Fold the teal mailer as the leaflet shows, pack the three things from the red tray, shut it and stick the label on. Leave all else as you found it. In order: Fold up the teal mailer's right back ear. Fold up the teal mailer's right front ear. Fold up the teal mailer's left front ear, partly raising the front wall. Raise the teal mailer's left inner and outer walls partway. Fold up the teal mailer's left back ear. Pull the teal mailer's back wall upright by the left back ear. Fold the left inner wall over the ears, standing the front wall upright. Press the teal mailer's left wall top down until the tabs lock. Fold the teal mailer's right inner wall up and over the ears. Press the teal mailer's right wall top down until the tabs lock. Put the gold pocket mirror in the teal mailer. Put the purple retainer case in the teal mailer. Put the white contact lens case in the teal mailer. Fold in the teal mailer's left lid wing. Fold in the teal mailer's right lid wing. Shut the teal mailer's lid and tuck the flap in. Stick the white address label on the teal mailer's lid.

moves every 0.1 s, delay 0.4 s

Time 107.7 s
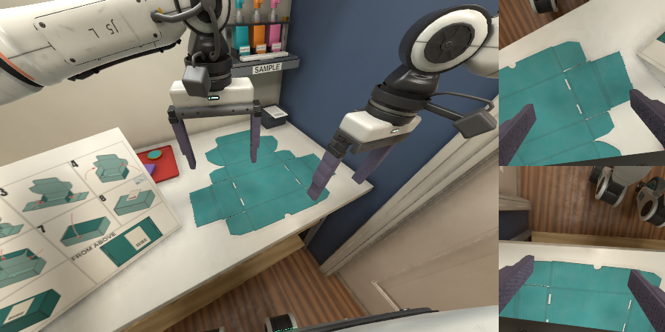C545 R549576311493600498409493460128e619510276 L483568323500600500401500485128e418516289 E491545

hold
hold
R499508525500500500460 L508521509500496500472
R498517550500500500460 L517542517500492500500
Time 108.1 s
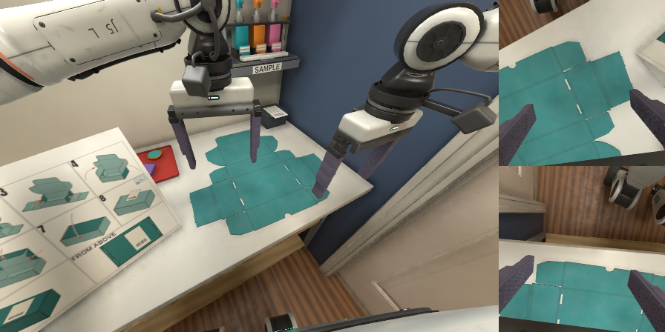C545 R551576313500600500408499460128e617507276 L483568323500600500401500485128e418516289 E491545

R498521559500500500460e476501528 L520551521500491500500
R498520558e474502528 L519549520500491500500
R497519558502500500460e473506528 L518548518501491500500
R498520559502500500460e470510529 L517550517501491500500
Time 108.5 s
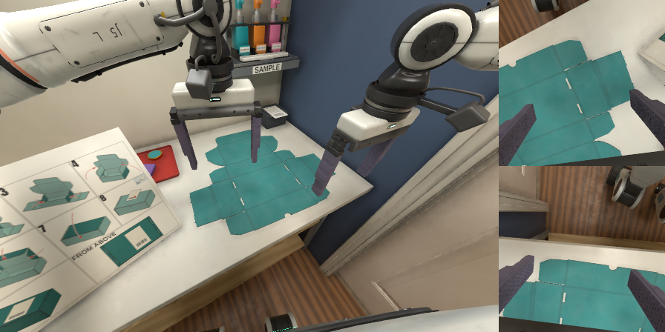C544 R551578321500600500408500460128e613508282 L486575326500600500402500481128e422521292 E491545

R498520559501500500460e467514529 L511553512501492499500
R498520558501500500460e464517528 L505551505501494499500
R497519554502500500460e462519526 L501535501
R497518550e461523523 L500517501
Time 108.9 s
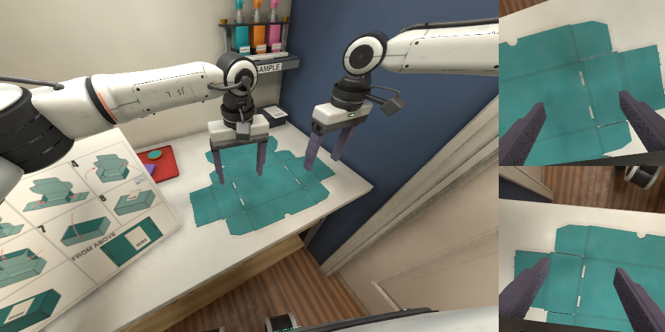C545 R550587346500600499408500460070e600510295 L494597334499600499405499467100e432532295 E491545

R498527542e462528520 L500509501
R499541532e467534516 L500507500
R500536520e477528511 L500507500
R500517509 L500508500
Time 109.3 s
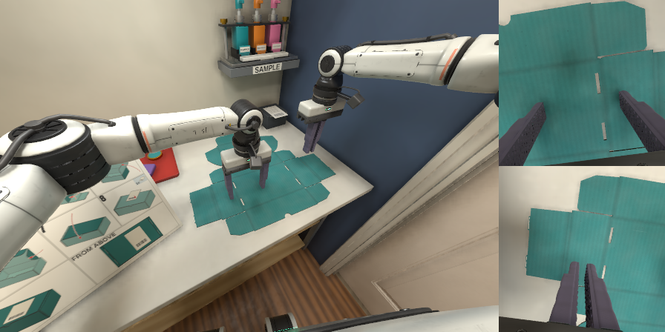C545 R550596370500600499408500460000e583519307 L496615336500600500408500461100e434540295 E491545

L500511500
L500515500
L500516500
hold
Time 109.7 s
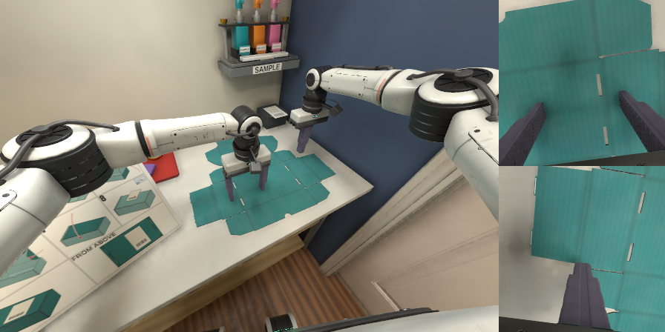C545 R549609382500600499408500460000e572530312 L496617337500600500408500461100e434541295 E491545

hold
hold
hold
R500502503
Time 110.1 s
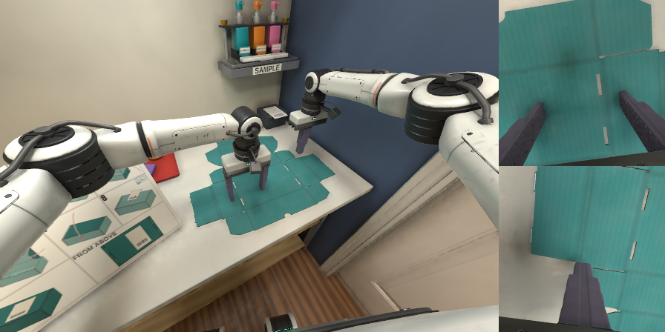C544 R549609383500600501408501460000e573530312 L497617337500600500408500461100e435541296 E491545

R500502504
hold
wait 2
L497516491
L494516482
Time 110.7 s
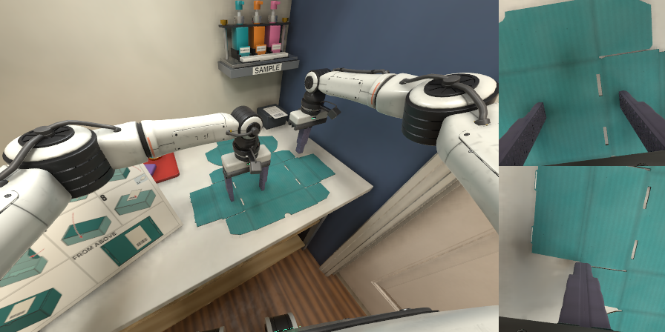C544 R549609383500600501408500460000e572531313 L497617337500600500408500461100e434541296 E491545

L491516473
R499501500 L491517472
R499504500 L494517483
R500507500 L498517492
R500508500 L498516495
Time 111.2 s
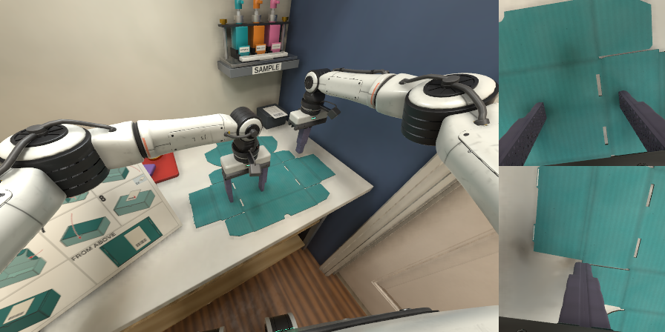C545 R549610383500600500408500460000e571530312 L495617334499600502408500461099e430540295 E491545

R499508500
hold
R500502501
hold
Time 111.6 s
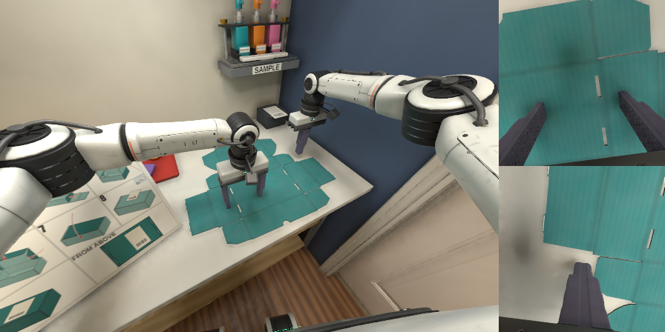C544 R549611383500600501408500460000e572532312 L494617330500600502408500461099e428540295 E491545

hold
hold
hold
hold
R500500500
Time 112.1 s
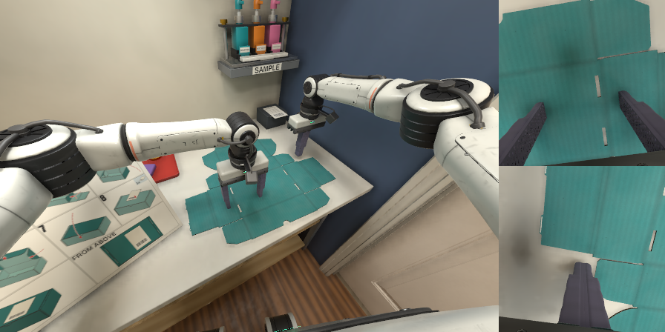C544 R549613383500600501408500460000e572532312 L494617330500600501408500461099e428540295 E491545

L498516495
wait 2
R497511502
R495520502
R492515499
R490505497
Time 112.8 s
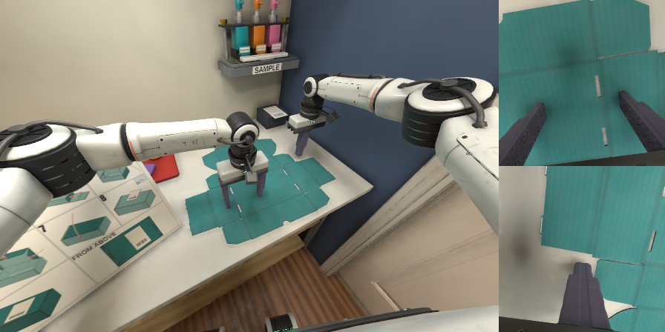C544 R549613382500600501408500460000e572532312 L494617330500600501408500461099e428540295 E491545

R491501497
R493500498499500501500
R492496498498500504500
R492492498497499507500
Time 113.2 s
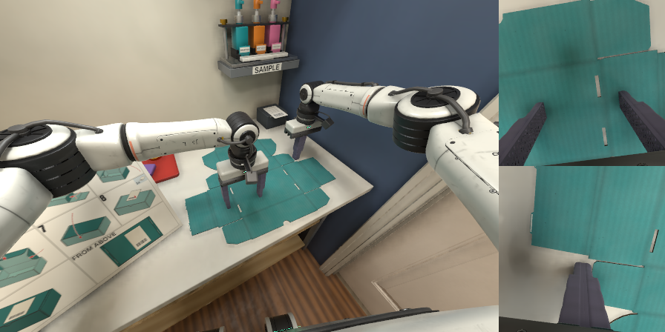C544 R546618382501600501408501460000e570535313 L494617330500600501408500461099e428540295 E491545

R492489497496499509500
R490487496495500511500
R486485495495500510500
R483486493495499508500
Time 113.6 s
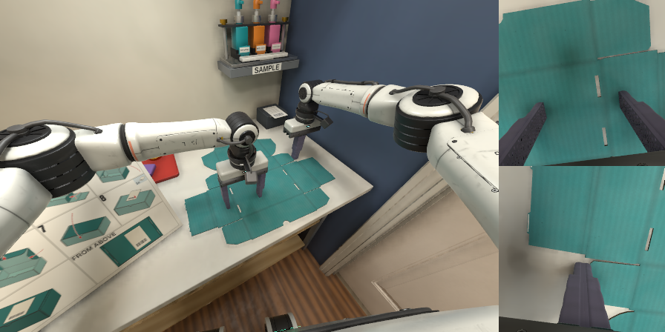C544 R545616382497600499408497460000e571534313 L494617330500600501408500461099e428540295 E491545

R477490490496499506500
R471495488497499504500e502491498
R468501487498500503500e502491498
R469504487499500503500
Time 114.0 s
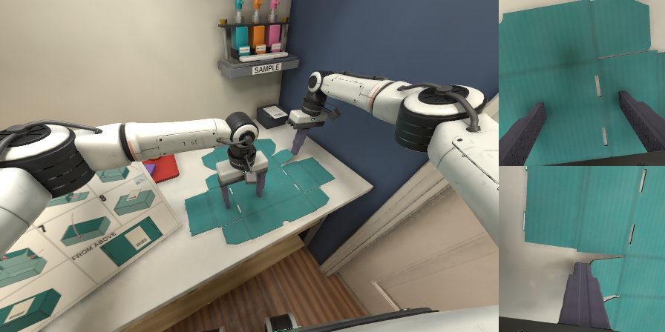C544 R543608381485599494409484461000e571534313 L494617330500600501408500461099e428540295 E491545

R472510489499500503500
R477513492499500503500
R483517494498500502500
R488519496498500502500
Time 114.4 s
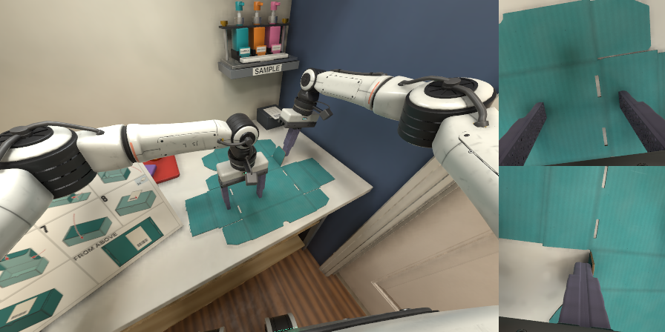C544 R530608375480598492410478461000e572531312 L494617330500600501408500461099e428540295 E491545

R493516498
R497512500500500501500
R499507500
hold
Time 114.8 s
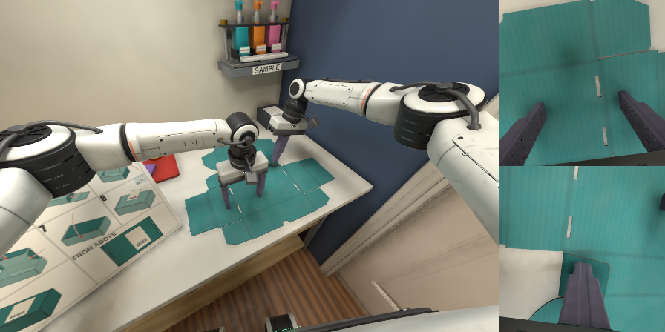C544 R521615371477597490411474462000e570535313 L494617330500600501408500461099e428540295 E491545

hold
R511499486501500498500
R523492471502500495500e543474489
R535490469502500494500e545473484
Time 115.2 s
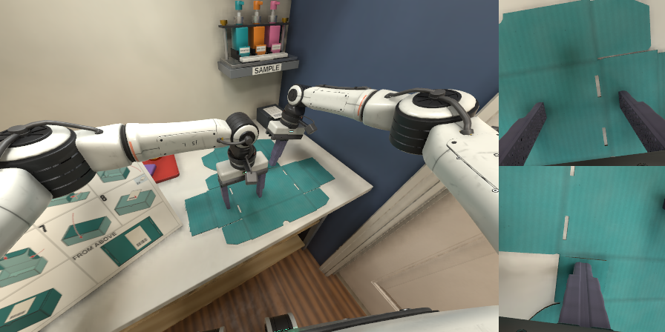C544 R521616371476597490411474461000e570536313 L494617330500600501408500461099e428540295 E491545

R542492475502500494500e541480482
R548496481501500494500e538486480
R551498485501499494500e534490480
R552500486502499494500
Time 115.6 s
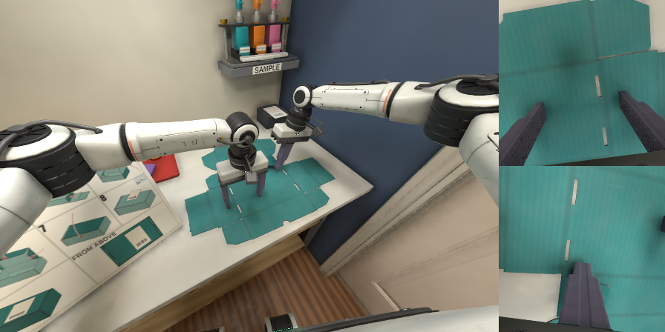C544 R530613362482598493410481461000e585527308 L494617330500600501408500461099e428540295 E491545

R551502484502500494500e535503477
R545506477502500493500e534507475
R536510469502500493500e532508473
R520513475501500495500e521509481
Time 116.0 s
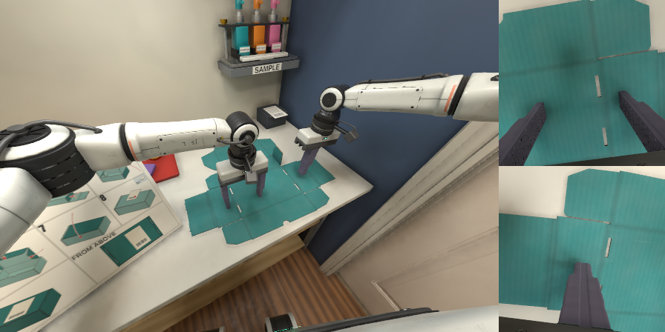C544 R552611353491600497409491459000e602522299 L494617330500600501408500461099e428540295 E491545

R503516489e506511496
R493513496e497505504
R489505496
R489502496
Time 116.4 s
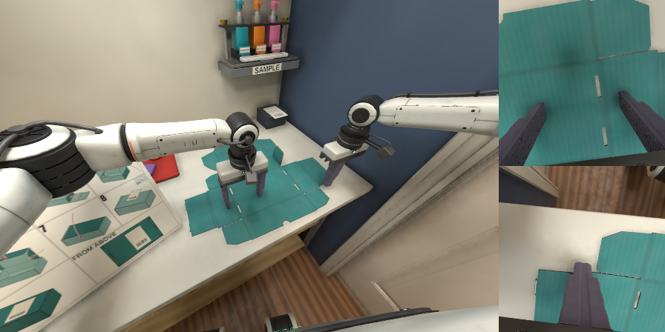C544 R567615342500600501409500459000e615526288 L494617330500600501408500461099e428540295 E491545

R493501499
R494498499498500503500
R493493499497500506500
R492489499497500509500
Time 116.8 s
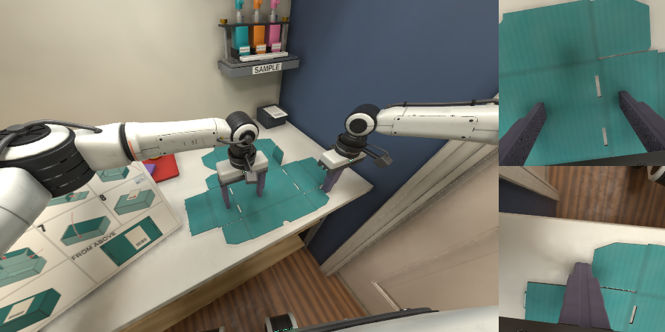C544 R564617340501600501409501459000e614527289 L494617330500600501408500461099e428540295 E491545

R490486498496499511500
R488484497495499510500
R484484495496500509500
R478488492497500507500
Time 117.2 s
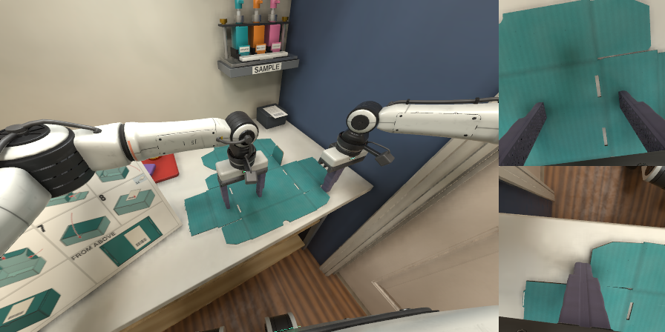C544 R563615340495600498409495460000e615527288 L494617330500600501408500461099e428540295 E491545

R473493490497500505500
R468500488498499504500
R469503487499500503500e493496507
R471508488499500503500
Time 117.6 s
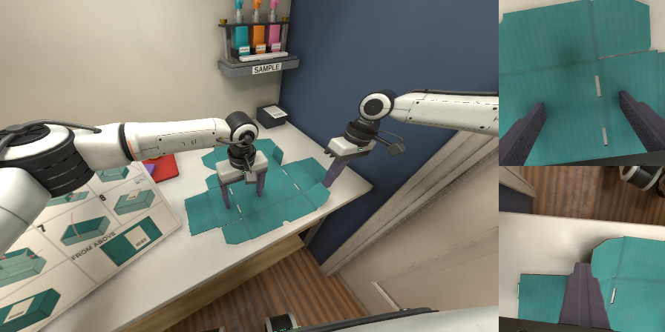C544 R559607338484598494410483460000e617527286 L494617330500600501408500461099e427540295 E491545

R475512490498500503500
R482516493
R487518495499500502500
R492517498499500502500
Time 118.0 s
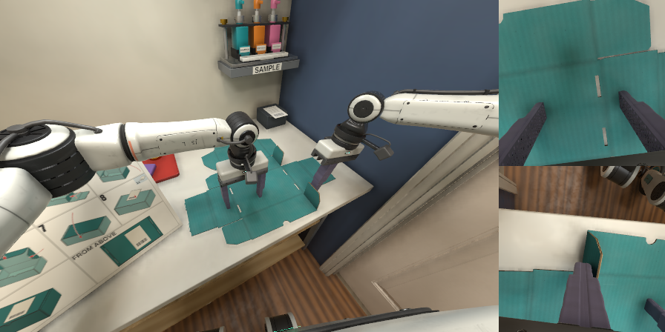C544 R546608332479598492411478460000e614526289 L494617330500600501408500461099e428540295 E491545

R496513499
R499507501
R499506501
hold
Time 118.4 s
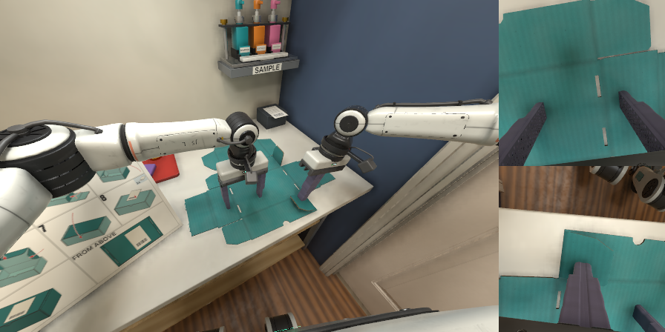C544 R539616329477597490412474461000e612529292 L494617330500600501408500461099e428540295 E491545

hold
R494496514501500498540
R490488526502500495540 L499514496499500500460
R488491531503501493540 L495502496499500500460
R490497528504501492540e473490518 L490490495499500500460
R490499526505500492540e471489517 L485486491
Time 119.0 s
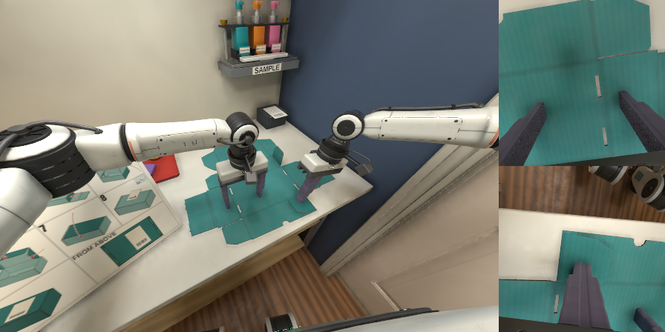C544 R539616329477597489411475461000e610529294 L494617330500600501408500461099e428540295 E491545

R491500523504500492540 L483489485
R495505514504500492529 L482495482499500500460
R499508505504500493500 L481496482499499500460
R500507500502500496500 L481497481500499500460
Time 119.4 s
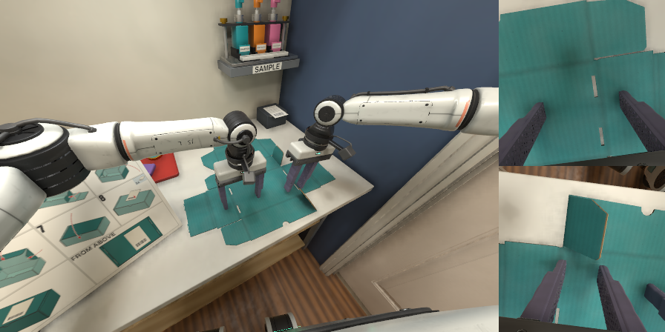C545 R534612342488599495409487460061e598524301 L491614328500600501408500461089e423538294 E491545

R500506500501500498500 L482498480500500500460
R500507500 L484499479499500500473
R500508500 L487501478
R500507500 L490503477
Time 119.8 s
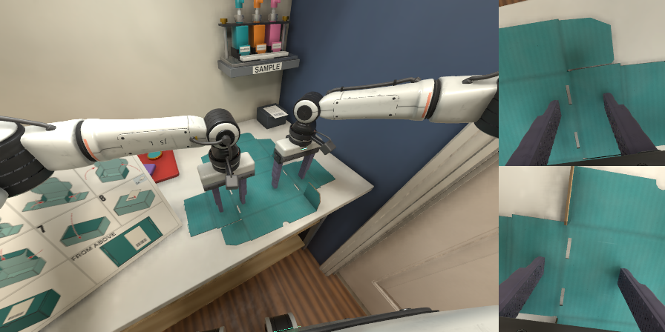C545 R533614347499600500408499460100e591524305 L483612320500600500408500460038e412536291 E491545

R500507500 L493506475
R500511500 L496508475
R500514500 L499509478
L502513488
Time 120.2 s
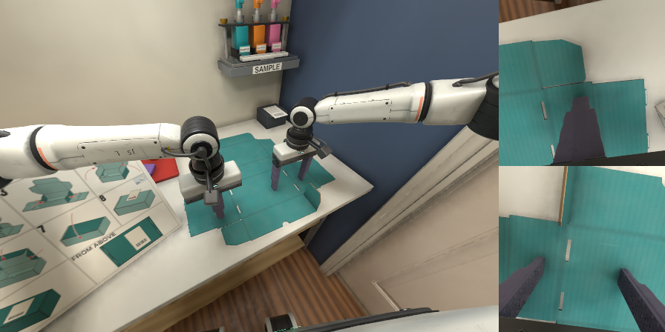C545 R532617347500600500408500460100e590525305 L476611310500600500408501460000e404536287 E491545

L505515499
L509510505
L511503507
L509501506
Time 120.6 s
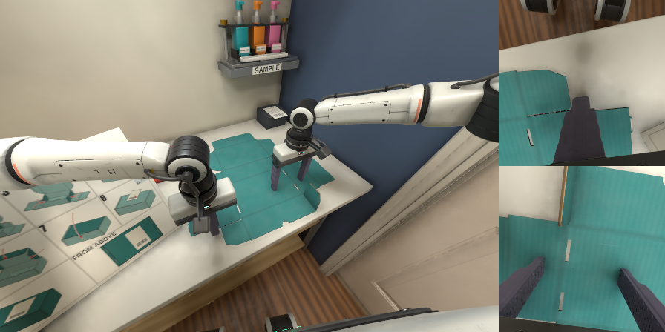C544 R532617348500600500408500460100e590525306 L475615300500600501408501460000e402538287 E491545

R500514500 L508500505
L508496506502500496500
L509491506504500492500
L509486506505500490500
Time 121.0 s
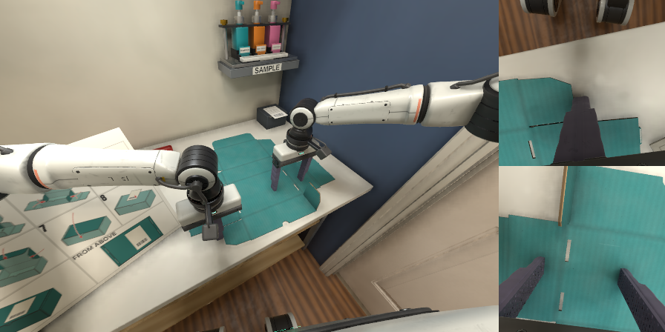C544 R533617348500600500408500460100e590525306 L477618301499600499408499460000e405540288 E491545

L510484507505500489500
L513483509505500489500
L517484511504500490500
L523488513503500493500
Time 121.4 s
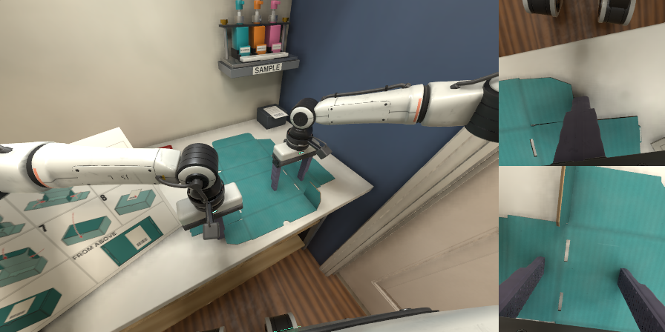C544 R533617348500600500409500460100e590525306 L478615301504600502409504460000e402539287 E491545

L529494516502500495500
L531501515501501497500
L531503515502500497500
L528509514502500497500
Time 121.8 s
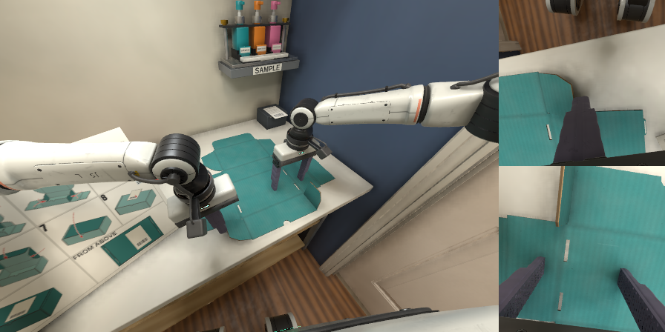C544 R533617348500600501409500459099e591525306 L482608303516599507410517460000e399538285 E491545

L523514511501500497500
L516517508
L511518506501500498500
L506515504
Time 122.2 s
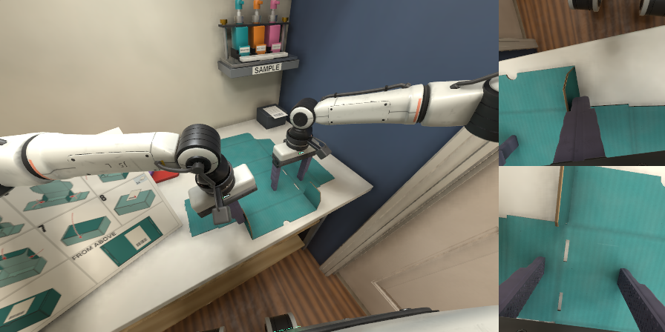C544 R532617348500600501409500459099e590525306 L496608309520597509411522461000e409540290 E491545

L503511503500500499500
L501506502
L501505502
hold
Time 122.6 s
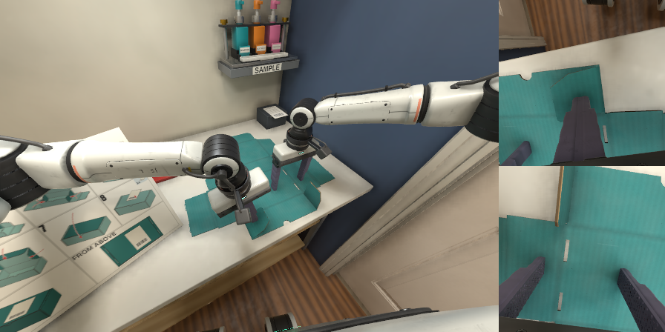C544 R532617348500600501409500459099e590525306 L502615312523597511411525461000e413544291 E491545

hold
Le501493501
Le503484502
Le503479502
Re498505502 Le504477501
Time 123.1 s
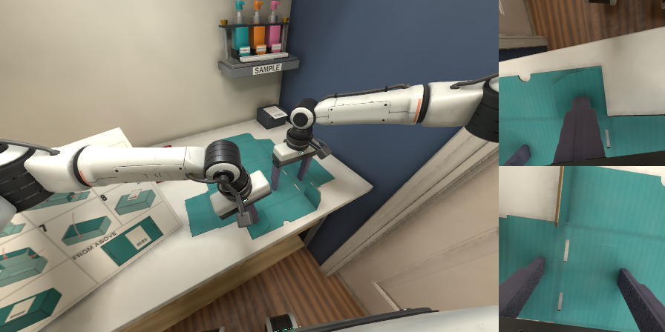C544 R533617348500600501409500459099e590525306 L503616312523597511411526461000e413544292 E491545

hold
hold
hold
L506499490498500503500e511492503
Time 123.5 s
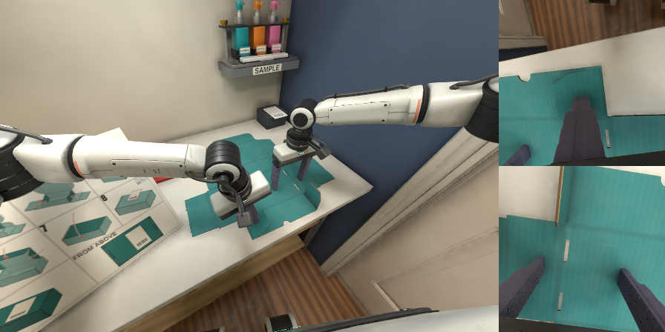C544 R533617348500600501409500459099e590526306 L503616312523597511411526461000e415535292 E491545

L512493479497500506500
L514489473496500508500
L510485474496500508500
L506484475496500507500
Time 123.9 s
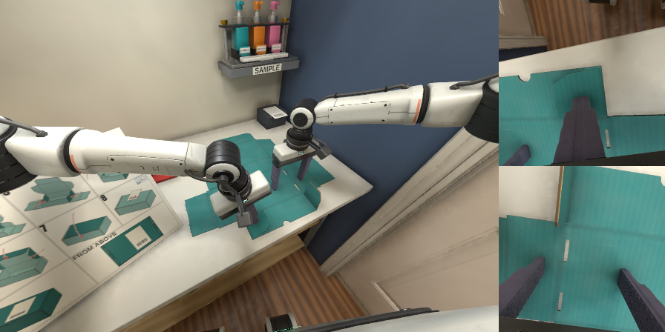C544 R533617348500600501409500459099e590525306 L504615311522597510411524461000e417533293 E491545

L502483477496500507500
L490485485496500508500
L478488495496500507500
L477489513498500504500
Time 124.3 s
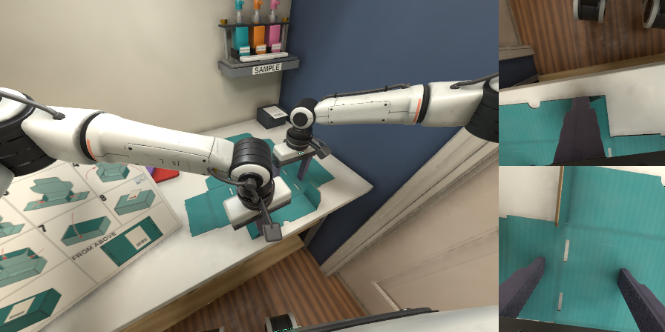C544 R532617348500600501409500459099e590525306 L508608297509600504409509460000e428527294 E491545

L481488530499500502500
L485488534
L486491533
L484498534
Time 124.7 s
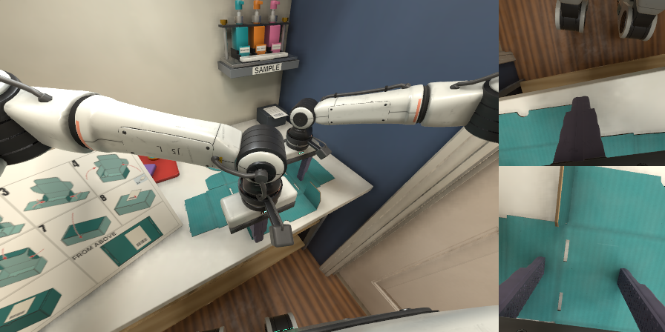C544 R532617348500600501409500459099e590525306 L501603297501600501409501459000e427522293 E491545

L484504535
L485510532
L487513529
L489514524
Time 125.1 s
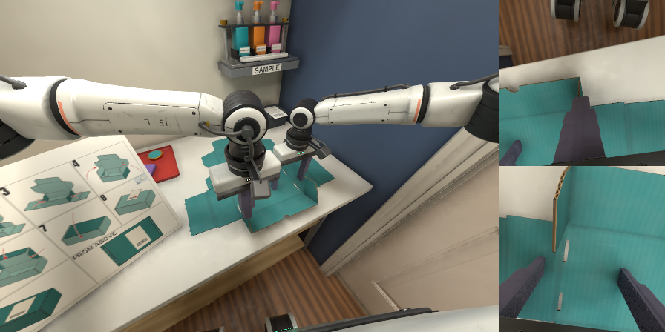C544 R532617348500600501408500460099e590525306 L495597310500600499408500460000e422522293 E491545

L490511518
L489492507500500500500
L486473496501500499500e483481491
L474475485e468482485
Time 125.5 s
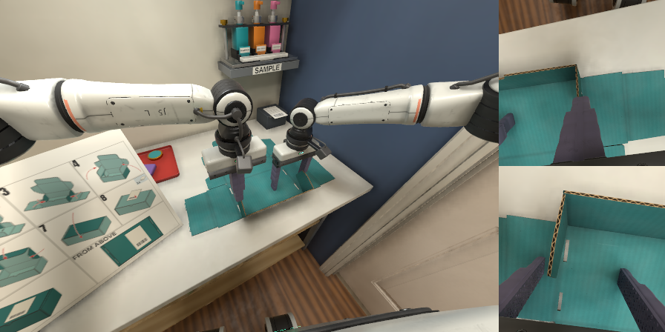C544 R532617348500600501408500460099e590525306 L490598322500600500409500460000e421524293 E491545

L462491476501500498540e454495480
L457504473501500497540e448503475
L458512473501500498540e451506472
L465525477500500498540e460513475
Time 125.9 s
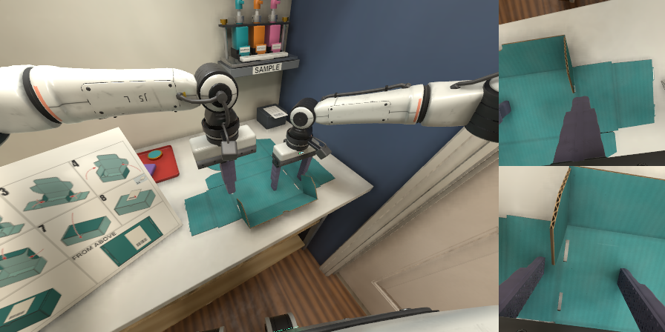C544 R532617348500600501408500460099e590525306 L482591320501600501409502460000e412519289 E491545

L473538483500500498540
L486547491500500498537
L496548498
L500531501
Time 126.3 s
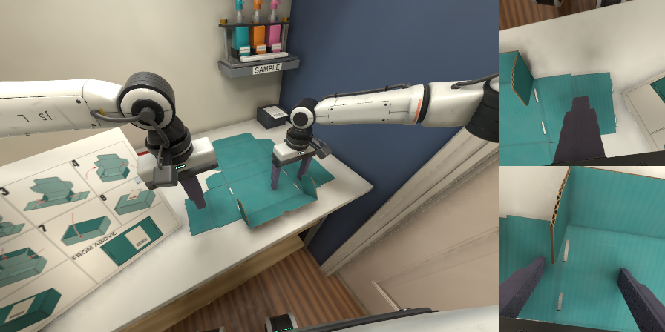C544 R532617348500600501408500460099e590525306 L463598307506600504409507460030e391522277 E491545

L500511501
hold
hold
hold
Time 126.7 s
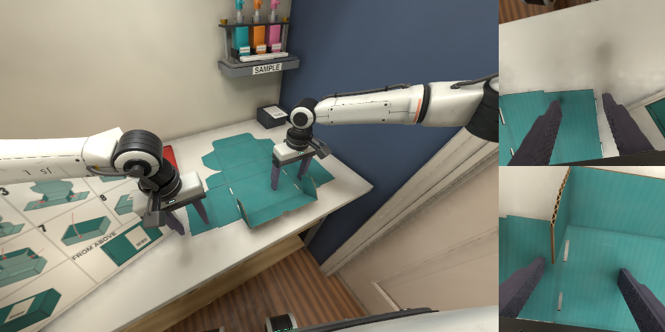C544 R532617348500600501408500460099e590525306 L461613305508600504409509460056e387532275 E491545

hold
L500501503
hold
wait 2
L502507502
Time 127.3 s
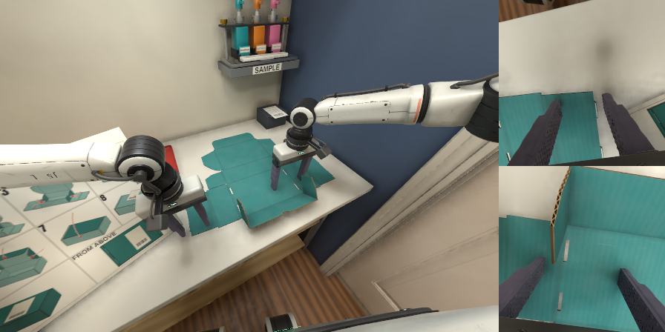C544 R532617348500600501408500460099e590525306 L460614305508600504409509460056e387532276 E491545

L504512503
L504510503
L505505504
L507503504
L509502505
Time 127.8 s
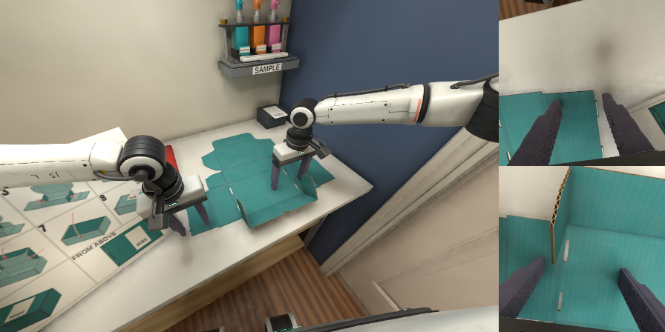C544 R532617348500600501408500460099e590525306 L461615306508600504409509460056e388533277 E491545

L509497505
L509490505
L511484506
L513481507e502490501
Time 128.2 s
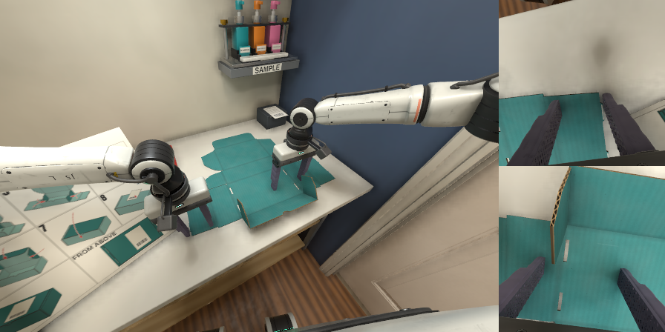C544 R532617348500600501408500460099e590525306 L463617307506600503409507460057e390534279 E491545

L515480508e506488503
L518480510
L521483511
L523486512
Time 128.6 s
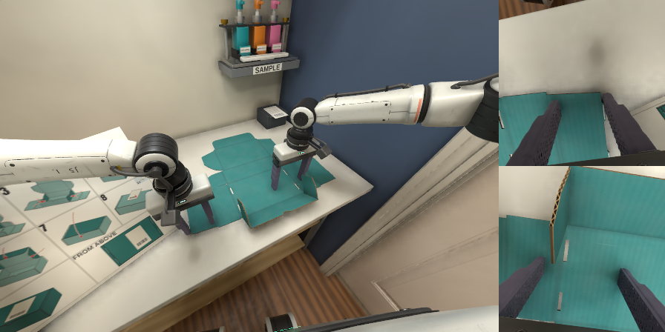C544 R533617348500600501408500460099e590525306 L464612307505600502409505459058e392531280 E491545

L523492512
L517497509
L493505499
L471514489
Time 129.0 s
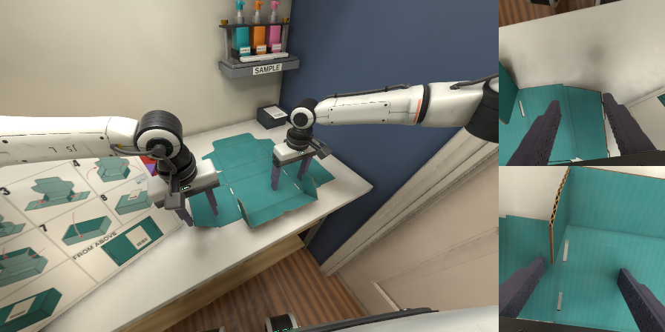C544 R533617348500600501408500460099e590526306 L469603309505600502409505459058e397526283 E491545

L470528488
L482537493
L498527500
L509510505e508500507
